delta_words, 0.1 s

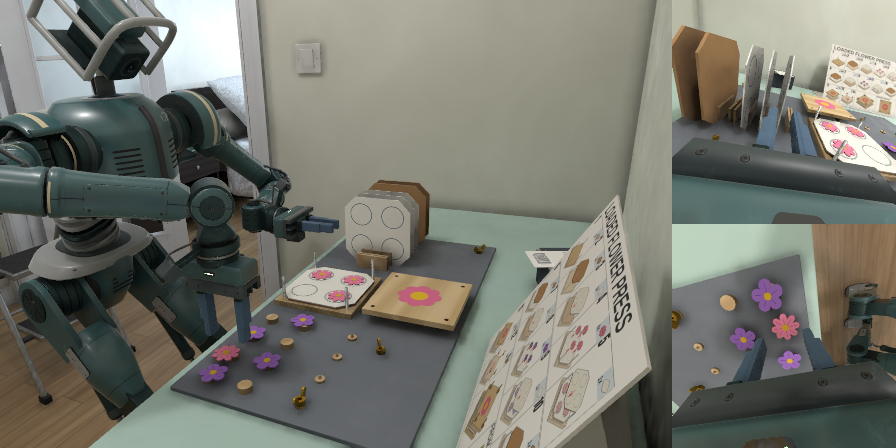R -185 413 694, 1 100 0, -91 1 42, 52. L -26 388 1088, 90 -1 -43, -43 -1 -90, 19. Base. Camera 1232, -1 33 94, 100 4 0

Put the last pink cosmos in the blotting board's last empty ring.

R left 5 down 4 near 4 tipaway 0 L right 0
